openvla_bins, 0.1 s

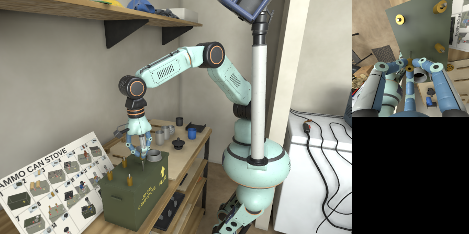R -127 135 820, 7 93 35, -40 -30 87, 12, tips 0 -15 146, 12 7 146, -13 7 146. Base. Camera 659, 0 -94 -34

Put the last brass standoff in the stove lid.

128 129 129 128 128 129 0 128 128 128 128 128 128 128 128 128 128 128 128
